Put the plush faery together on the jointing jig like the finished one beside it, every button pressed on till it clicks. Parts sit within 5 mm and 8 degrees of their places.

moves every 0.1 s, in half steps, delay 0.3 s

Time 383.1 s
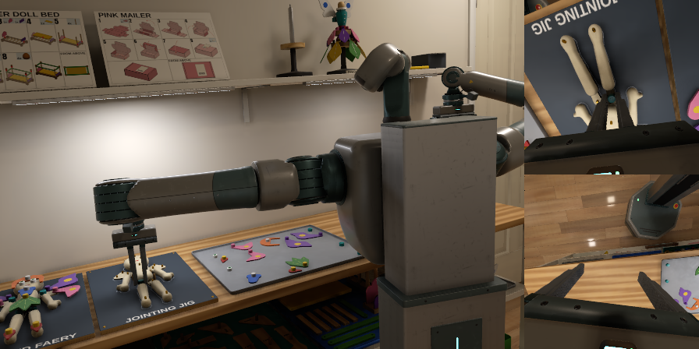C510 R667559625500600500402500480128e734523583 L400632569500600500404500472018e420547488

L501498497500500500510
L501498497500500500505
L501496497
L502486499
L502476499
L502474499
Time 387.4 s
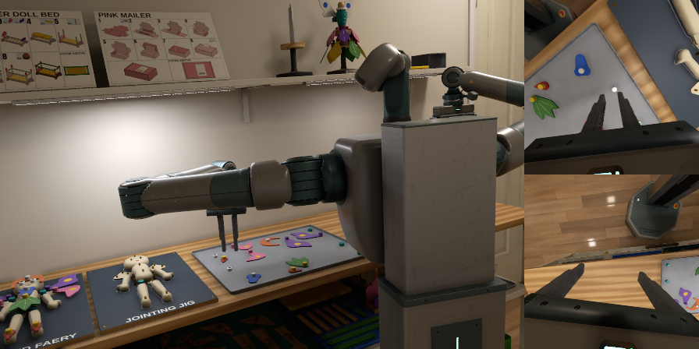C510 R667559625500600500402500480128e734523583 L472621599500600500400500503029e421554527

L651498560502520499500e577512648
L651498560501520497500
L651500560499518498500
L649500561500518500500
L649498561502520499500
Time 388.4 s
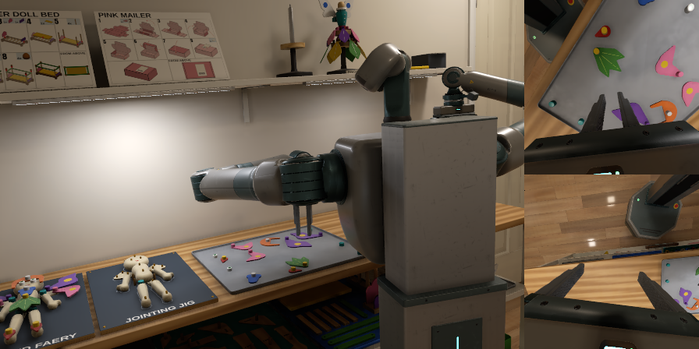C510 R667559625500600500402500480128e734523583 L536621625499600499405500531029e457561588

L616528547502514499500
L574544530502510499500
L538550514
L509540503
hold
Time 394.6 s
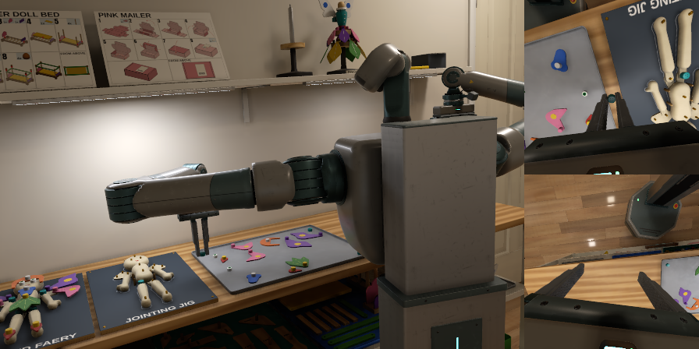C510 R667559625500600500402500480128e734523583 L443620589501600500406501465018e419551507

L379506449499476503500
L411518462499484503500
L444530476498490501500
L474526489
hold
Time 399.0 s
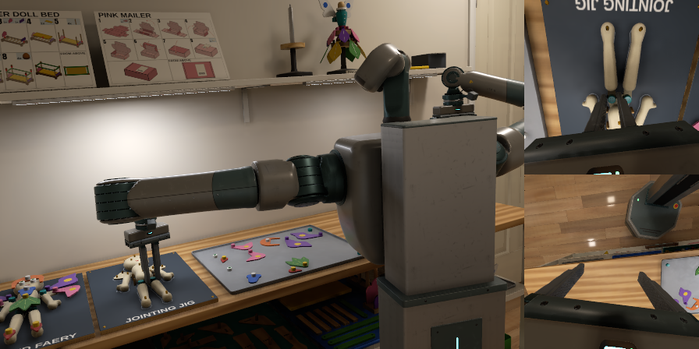C510 R667559625500600500402500480128e734523583 L408632573500600500419500441023e420547490

hold
hold
hold
L502498499500500500477
hold
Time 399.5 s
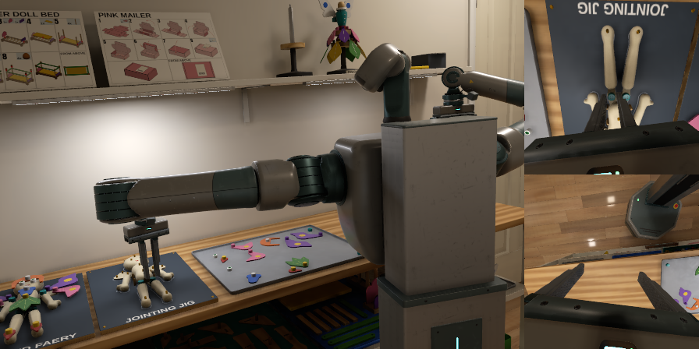C510 R667559625500600500402500480128e734523583 L408629573500600500419500441023e420547490

hold
hold
L501500497
L501504497
L501512497
L502518499
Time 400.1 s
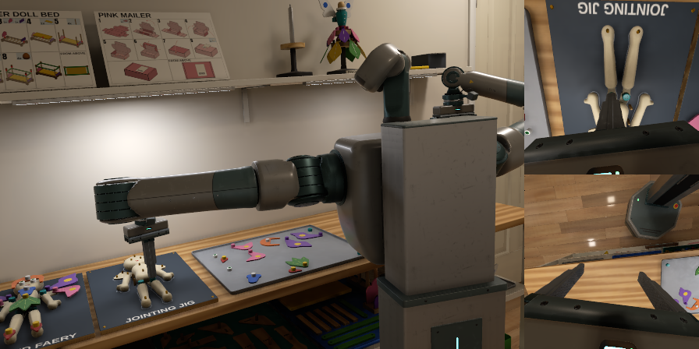C510 R667559625500600500402500480128e734523583 L408629573500600500419500441000e420547490

L502522499
L502526499
L502528499
L502528499
hold
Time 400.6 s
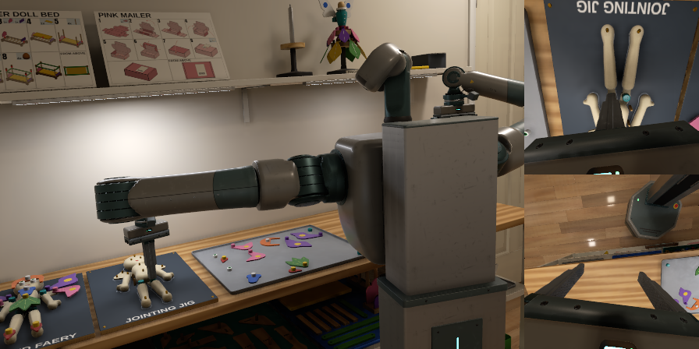C510 R667559624500600500402500480128e734523583 L408630573499600500419500441000e420547490

hold
L502510499
L503490501
L515462512499502498500
L533436526502506499500
L566436550502518499500
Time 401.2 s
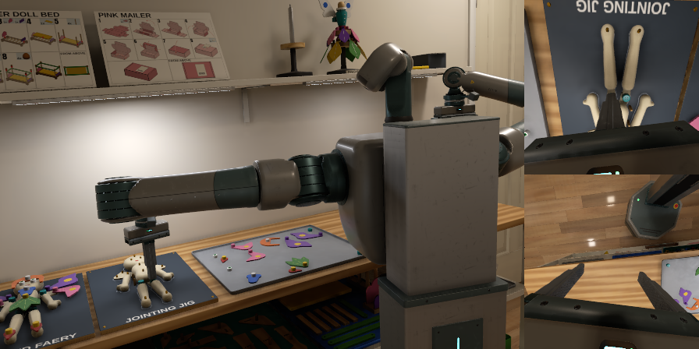C510 R667560625500600500402500480128e734523583 L408630573499600500419499441000e420547490

L595458574500528500529
L613482594500536500500
L618496602500538500500
L620498601500538500500
L622498600500538500500e507534624
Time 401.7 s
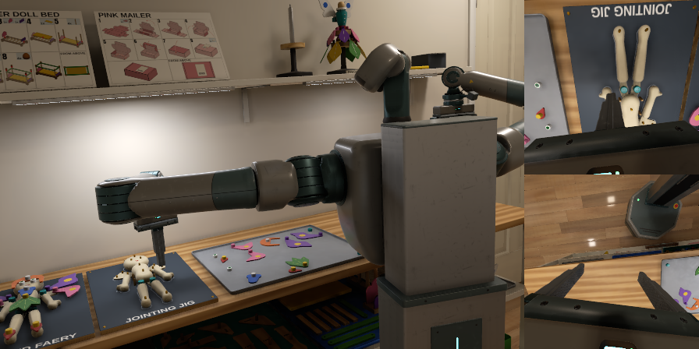C510 R667559624500600500402500480128e734523583 L417621580500600500414500448003e419548495

L623496599500538500500e515532633
L623498602500540500500e522530638
L622498600500540500500e531526640
L620498601502540499500
L622498600502538499500
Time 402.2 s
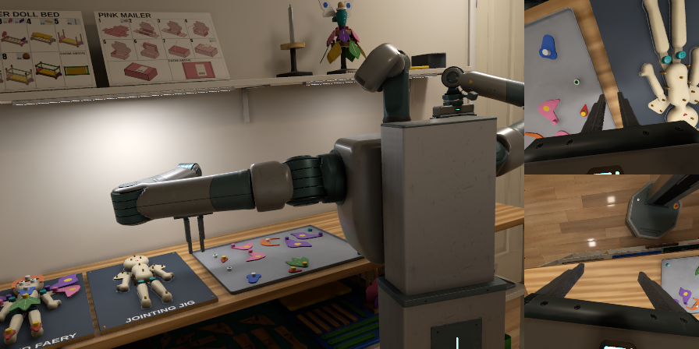C510 R667559625500600500402500480128e734523583 L445621604500600500403500477029e421557526

L622498600502538499500
L622498600500538500500
L622498600500540500500
L622498600502540499500e581508629
L622498600502538499500e586500623
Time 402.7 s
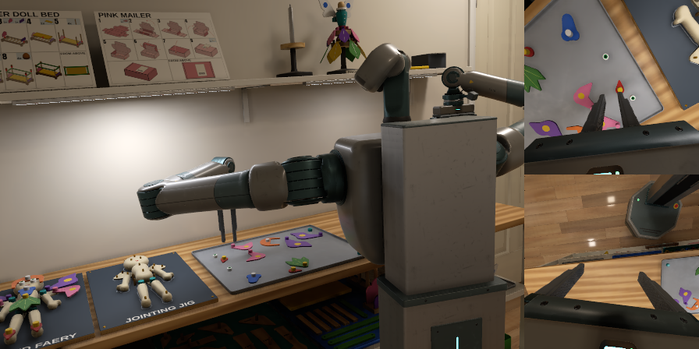C510 R667559625500600500402500480128e734523583 L469621624500600500400500503029e428561550

L620498601503538501500
L620498601503538501500
L620498601503538501500
L619498599502538499500
L619498599502540499500
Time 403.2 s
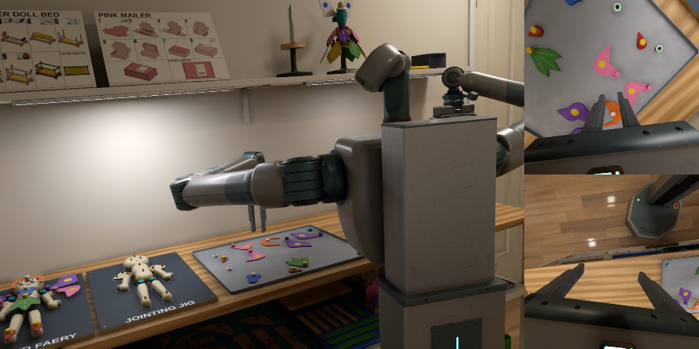C510 R667559625500600500402500480128e734523583 L497621648500600499406500535029e451563582

L619498599502540499500
L620498601503538501500
L619500599503538501500e656480575
L609510591503534501500e656478564
L594522580503530501500
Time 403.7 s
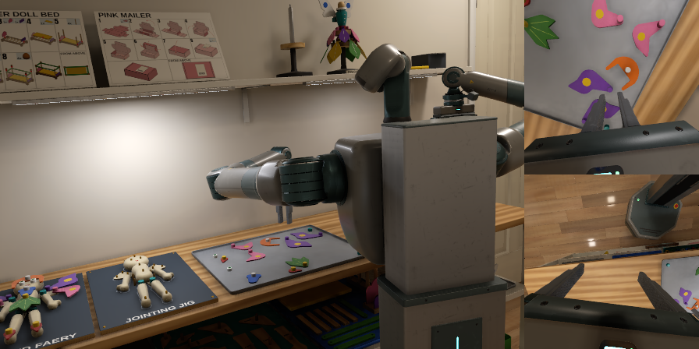C510 R667559625500600500402500480128e734523583 L524621670500600499420501560029e478561603

L564536554504520500500
L532546527
L507536510
hold
L497504499
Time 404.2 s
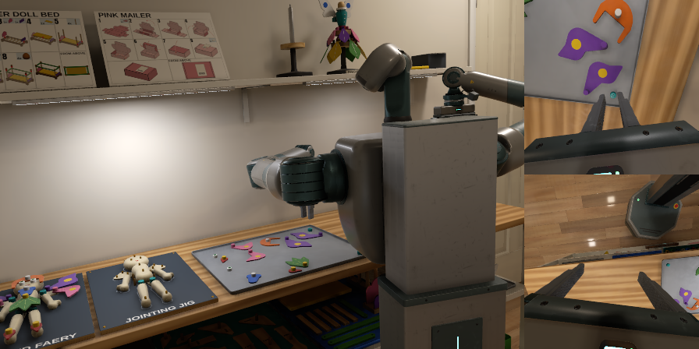C510 R667559625500600500402500480128e734523583 L544624686500600499435501576029e503558612

L500500496500500500500
hold
hold
hold
hold
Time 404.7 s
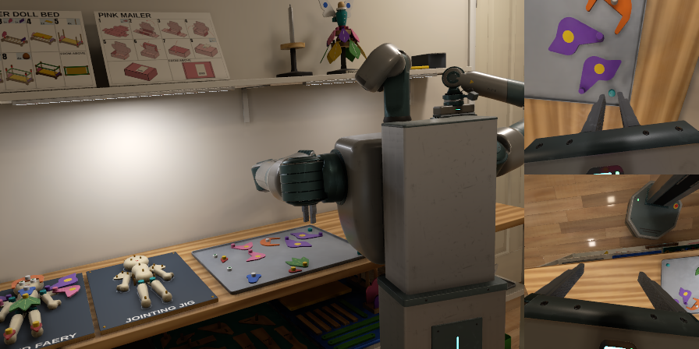C510 R667559625500600500402500480128e734523583 L545629688500600500436500577029e505561612

hold
L498498497
L495498496
hold
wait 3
L499512498
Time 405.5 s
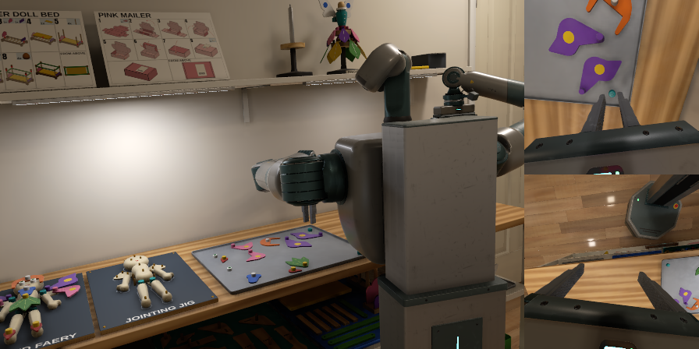C510 R667559625500600500402500480128e734523583 L544629688500600500436500577029e505561612

L497526499
L497538499
L496540498
L498528497
hold
hold
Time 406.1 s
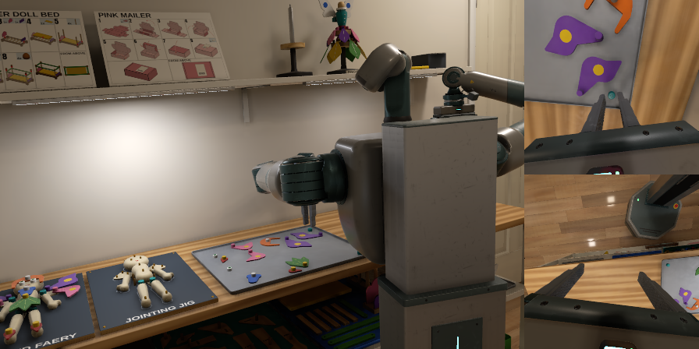C510 R667559625500600500402500480128e734523583 L544633688500600500436500577029e505563612

L499498498500500500471
hold
hold
hold
hold
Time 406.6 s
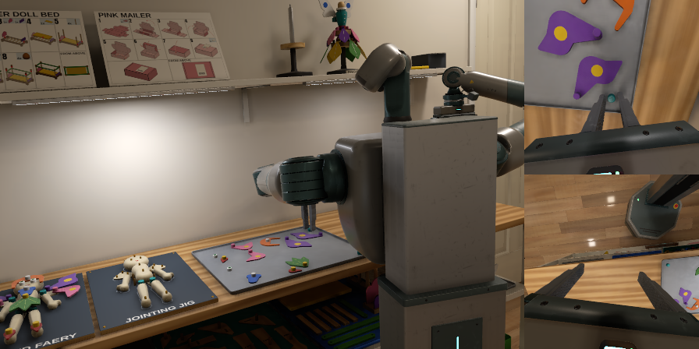C510 R667559625500600500402500480128e734523583 L544636688500600500436500577018e506565611

L500498496
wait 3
L498478497
L498456497
L491422494
L479402485
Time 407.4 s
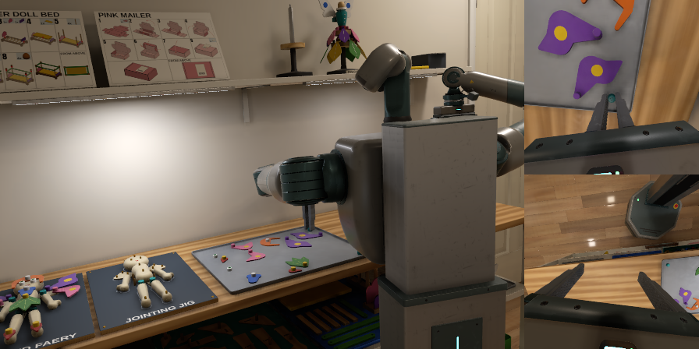C510 R667559625500600500402500480128e734523583 L544636688500600500436500577018e506565611

L443414463500504500500e423460483
L407442441500508500500
L380472425499510498500
L369488418499512498500
L366498415497512499500
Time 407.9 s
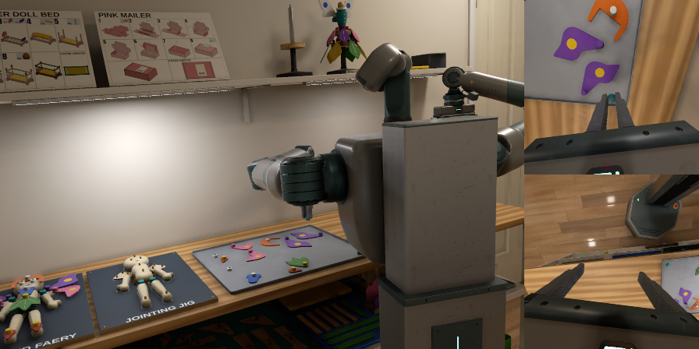C510 R667559625500600500402500480128e734523583 L539621685499600501437499577018e493558609

L368500414497514499500e375508424
L368500414497514499500e380500418
L366500415497512499500
L366500415498512501500
L367500417498512501500
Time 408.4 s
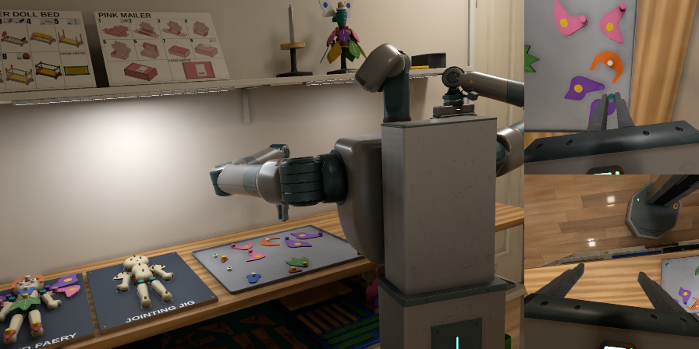C510 R667559625500600500402500480128e734523583 L514619670500600501443499582018e469559597

L367500417500512500500
L367500417499512498500
L369498418500512500500
L369498418498512501500e433490400
L370498417498512501500e439486399
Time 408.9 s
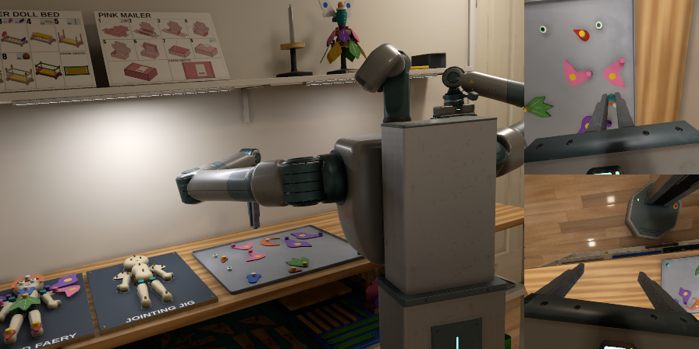C510 R667559625500600500402500480128e734523583 L486619653500600500451500587018e446559577

L369498418498512501500
L369498418500512500500
L369500418500512500500
L370498417500512500500
L370498417500512500500
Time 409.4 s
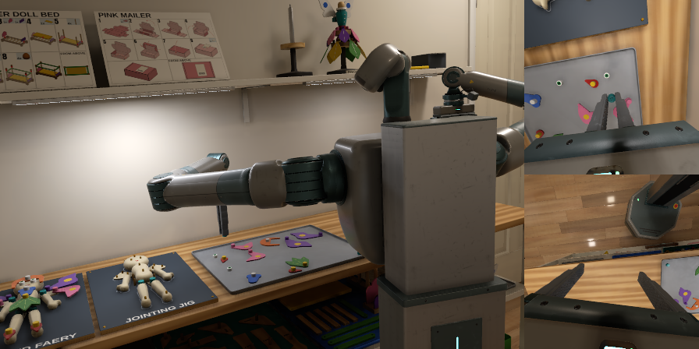C510 R667559625500600500402500480128e734523583 L457619636500600500459500591018e430557555

L370498417499512503500
L369498418499512503500
L369498418499514503500
L369498418500512500500
L370498417500512500500e490484437
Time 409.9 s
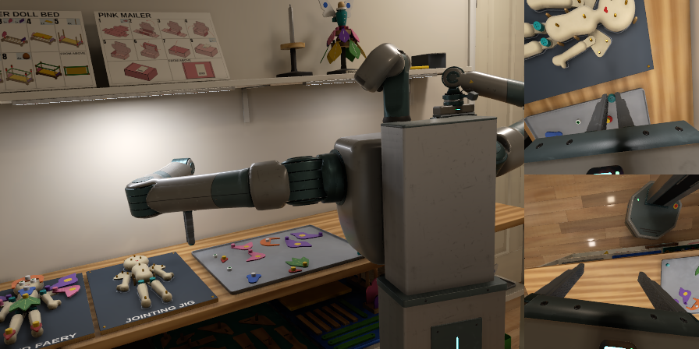C510 R667559625500600500402500480128e734523583 L429619619501600500468500595018e422556534

L371498419501512502500e492484448
L378500422501512502500
L390504429501512502500
L418518446
L448528467
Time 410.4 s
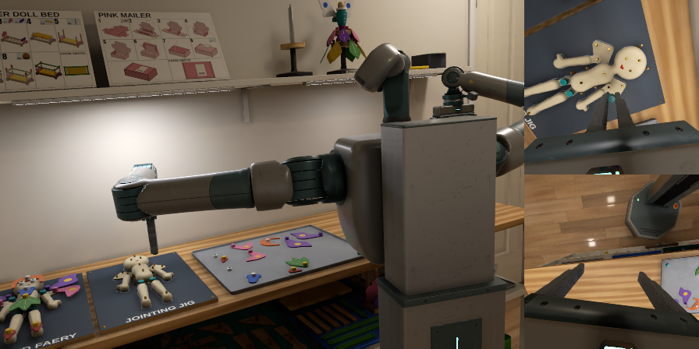C510 R667559625500600500402500480128e734523583 L398619600501600500478500597018e419552517

L476526485
hold
hold
hold
hold
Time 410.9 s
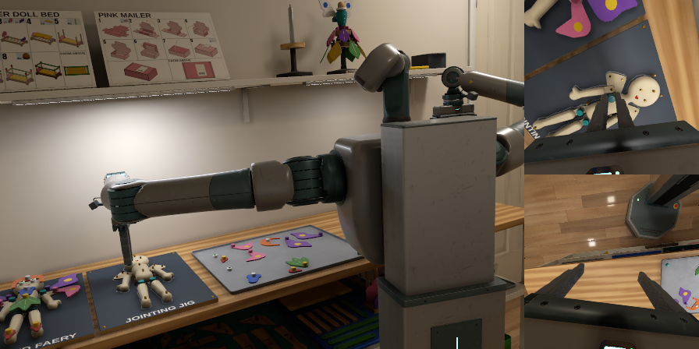C510 R667559625500600500402500480128e734523583 L384623592500600500482500598018e419553514

hold
hold
L506496501
hold
hold
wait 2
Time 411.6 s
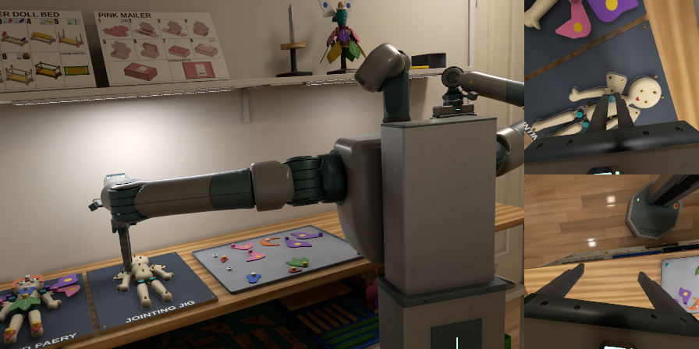C510 R667559625500600500402500480128e734523583 L384624592500600500482500598018e419553514

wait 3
L494502499
L489508498
L486514497
L489516498
L493516497
L499514498
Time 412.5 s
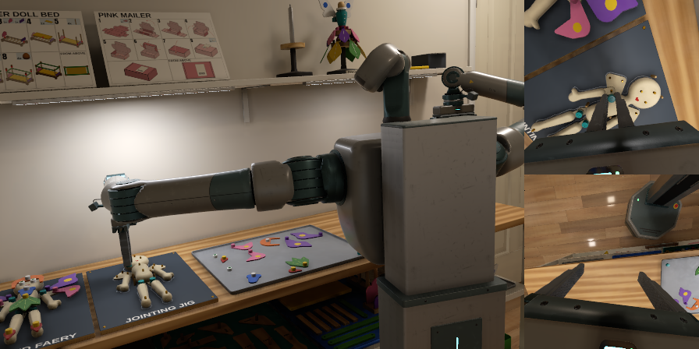C510 R667559625500600500402500480128e734523583 L383624592500600500482500598018e419553514

L501512497
L502512499
L502510499
L502510499
L502508499
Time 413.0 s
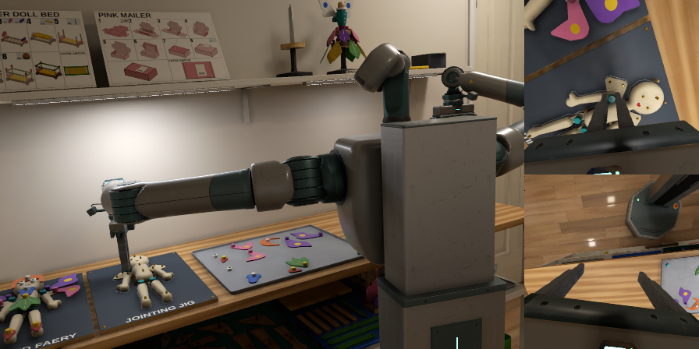C510 R667559625500600500402500480128e734523583 L382628592500600500482500598018e419554515

L502506499
hold
L502500499
hold
hold
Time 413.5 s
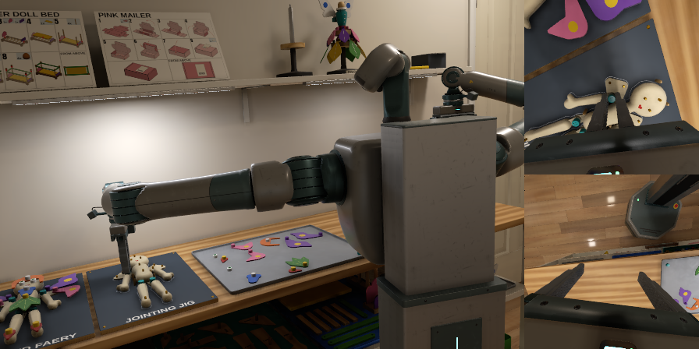C510 R667559625500600500402500480128e734523583 L382631592500600500482500598018e419555515

L502500499500500500510
L502500499500500500506
hold
hold
L502492496
L502484496
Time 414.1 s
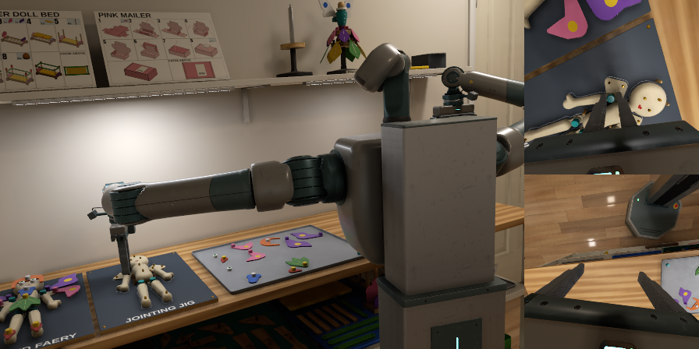C510 R667559625500600500402500480128e734523583 L382631592500600500482500598024e419555515

L503480498
hold
L504490500
hold
L502496499
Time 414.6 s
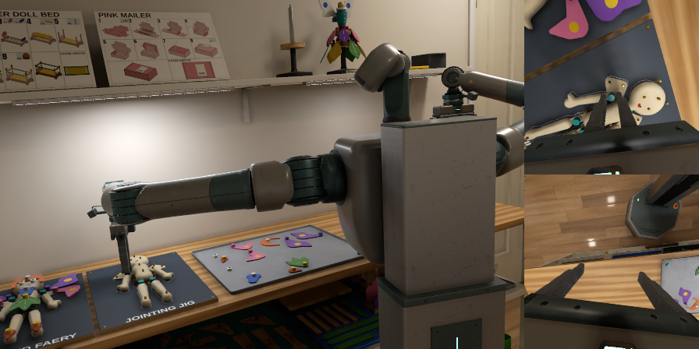C510 R667559625500600500402500480128e734523583 L382629592500600500482500598024e419555515

hold
L502498499500500500476
L502498499
hold
hold
L502500499
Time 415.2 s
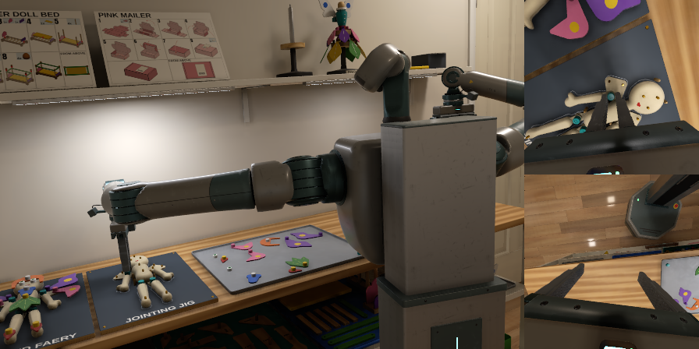C510 R667559625500600500402500480128e734523583 L382629592500600500482500598000e419554515

L502508499
L502514499
L501520497
L501524497
L501528497
L501530497
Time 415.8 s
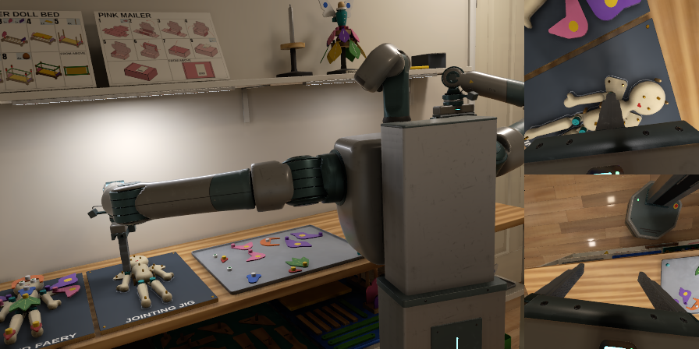C510 R667559624500600500402500480128e734523583 L382630592500600500482500598000e419555515

hold
hold
L501510497
L503490498
L518462498
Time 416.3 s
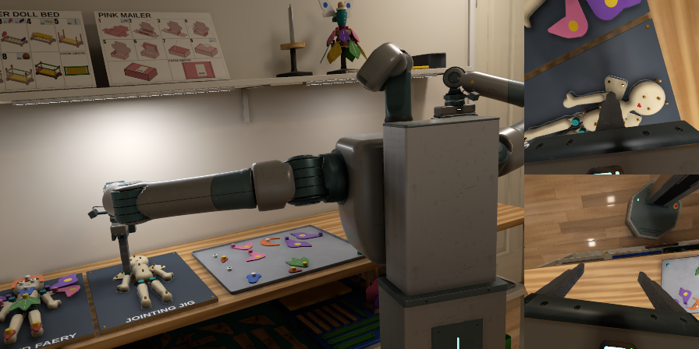C510 R668559624500600500402500480128e734523583 L382630592499600501482499598000e419555515

L540436503
L580436506
L619458511500500500529
L644482516e498488482
L653494515
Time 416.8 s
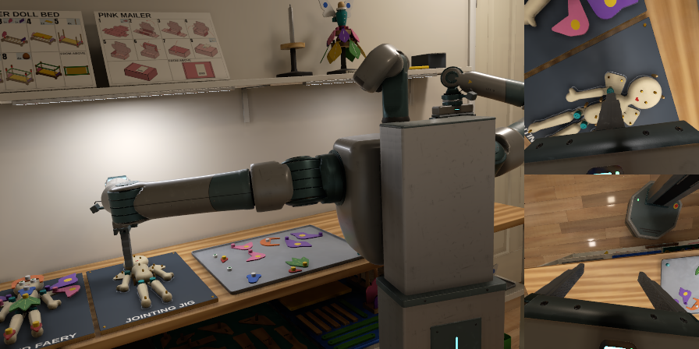C510 R666559625500600500402500480128e734523583 L386624592500600500482500598000e419554514

L656498516
L657500515
L657500515
L657498518
L657498518
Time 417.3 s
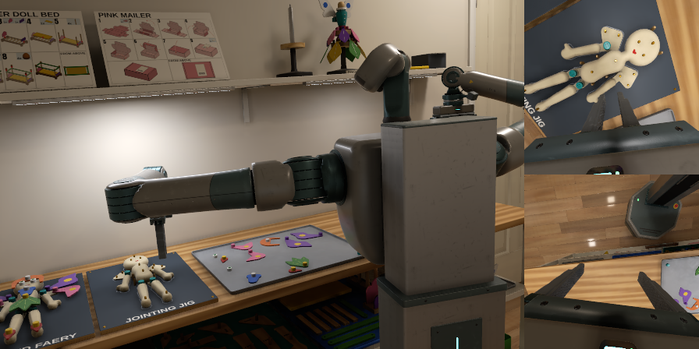C510 R667559625500600500402500480128e734523583 L419621596499600500482499598029e419552510

L657500518
L657500518e509514577
L656500516e513512587
L656498516
L656498516
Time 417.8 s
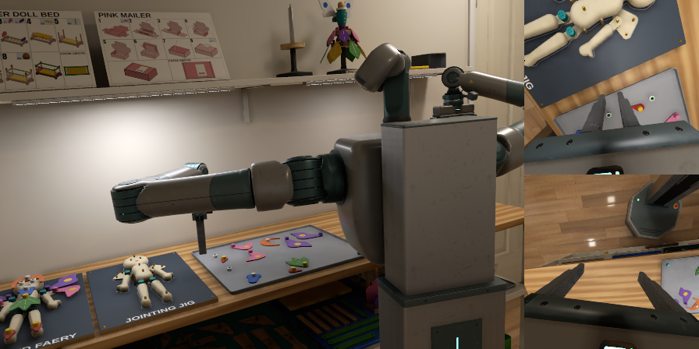C510 R667559625500600500402500480128e734523583 L449621599499600500482499598029e419554518

L656498516
L654498517
L654498517
L653498515
L653498515
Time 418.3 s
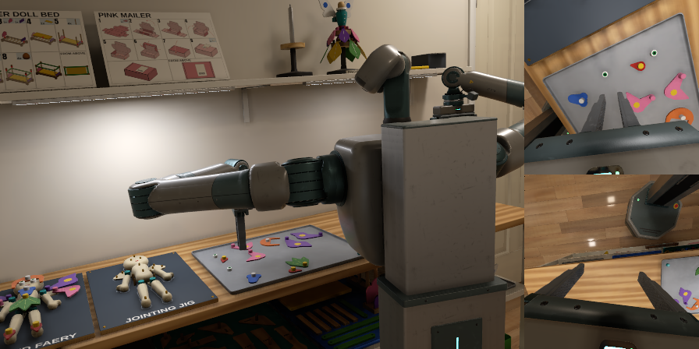C510 R667559625500600500402500480128e734523583 L485621603499600500482500598029e425559543

L653500515
L653500515e595512632
L653498515e606512627
L653498515e614508621
L653498515e623514613
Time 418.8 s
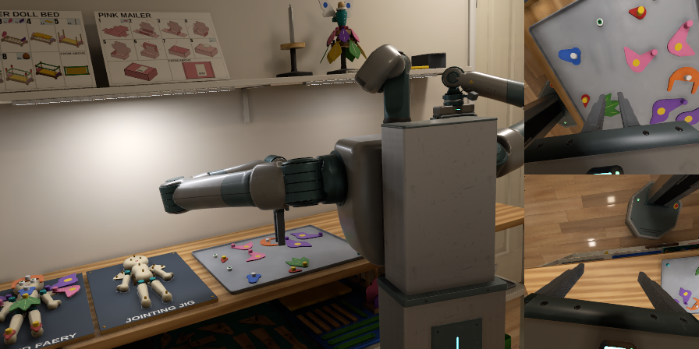C510 R667559625500600500402500480128e734523583 L515621607499600500482500598029e438563566

L653498515
L653498515
L653498515
L650500515e635474577
L637510514e626476562
